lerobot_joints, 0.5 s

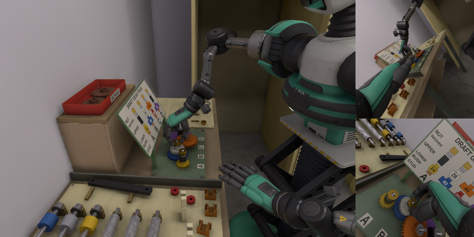R joints 103 62 -118 128 37 -62 86, 461 -187 73, 0 0 -100, 100 -4 0, 18, tips 15 30 123, 23 65 125, 6 63 124, -10 41 65, -21 39 59. L joints 88 82 -125 131 -6 12 58, 318 108 50, 15 -44 -88, -31 83 -47, 30, tips 55 -104 74, 27 -144 97, 4 -153 102, -17 -145 98, -40 -122 85. Torso joints 235. Base. Camera 578 510 547, -15 -87 -47, -98 19 -3
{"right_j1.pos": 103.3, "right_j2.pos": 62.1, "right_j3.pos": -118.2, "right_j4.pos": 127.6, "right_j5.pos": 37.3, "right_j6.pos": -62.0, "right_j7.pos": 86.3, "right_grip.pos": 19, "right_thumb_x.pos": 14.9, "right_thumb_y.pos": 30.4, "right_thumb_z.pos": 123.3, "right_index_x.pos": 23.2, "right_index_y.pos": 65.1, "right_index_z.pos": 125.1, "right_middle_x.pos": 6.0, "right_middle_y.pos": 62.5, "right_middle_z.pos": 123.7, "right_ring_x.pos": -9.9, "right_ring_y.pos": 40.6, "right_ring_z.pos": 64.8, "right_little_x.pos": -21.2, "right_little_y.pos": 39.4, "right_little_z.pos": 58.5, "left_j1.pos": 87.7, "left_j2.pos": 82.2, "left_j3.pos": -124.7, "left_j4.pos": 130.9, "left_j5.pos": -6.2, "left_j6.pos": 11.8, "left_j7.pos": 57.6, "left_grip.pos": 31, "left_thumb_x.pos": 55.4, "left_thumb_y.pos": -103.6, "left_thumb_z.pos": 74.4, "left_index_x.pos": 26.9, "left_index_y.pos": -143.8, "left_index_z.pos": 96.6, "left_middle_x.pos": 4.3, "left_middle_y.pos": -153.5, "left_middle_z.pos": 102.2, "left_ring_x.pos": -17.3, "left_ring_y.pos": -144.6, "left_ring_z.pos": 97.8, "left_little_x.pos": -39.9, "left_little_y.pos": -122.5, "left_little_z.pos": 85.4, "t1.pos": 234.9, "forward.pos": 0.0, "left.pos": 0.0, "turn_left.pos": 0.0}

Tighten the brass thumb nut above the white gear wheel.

{"right_j1.pos": 105.2, "right_j2.pos": 61.6, "right_j3.pos": -120.1, "right_j4.pos": 127.7, "right_j5.pos": 37.5, "right_j6.pos": -61.5, "right_j7.pos": 87.3, "right_grip.pos": 0, "right_thumb_x.pos": 20.0, "right_thumb_y.pos": 69.8, "right_thumb_z.pos": 103.8, "right_index_x.pos": 20.2, "right_index_y.pos": 42.3, "right_index_z.pos": 117.0, "right_middle_x.pos": 5.7, "right_middle_y.pos": 47.4, "right_middle_z.pos": 117.6, "right_ring_x.pos": -9.8, "right_ring_y.pos": 40.3, "right_ring_z.pos": 59.0, "right_little_x.pos": -20.7, "right_little_y.pos": 39.5, "right_little_z.pos": 54.1, "left_j1.pos": 87.9, "left_j2.pos": 82.2, "left_j3.pos": -124.8, "left_j4.pos": 130.9, "left_j5.pos": -6.4, "left_j6.pos": 11.9, "left_j7.pos": 57.8, "left_grip.pos": 31, "left_thumb_x.pos": 55.8, "left_thumb_y.pos": -103.8, "left_thumb_z.pos": 73.6, "left_index_x.pos": 27.5, "left_index_y.pos": -142.9, "left_index_z.pos": 97.0, "left_middle_x.pos": 4.3, "left_middle_y.pos": -152.8, "left_middle_z.pos": 101.8, "left_ring_x.pos": -17.4, "left_ring_y.pos": -144.7, "left_ring_z.pos": 97.7, "left_little_x.pos": -39.9, "left_little_y.pos": -122.5, "left_little_z.pos": 85.4, "t1.pos": 234.5, "forward.pos": 0.0, "left.pos": 0.1, "turn_left.pos": 0.0}
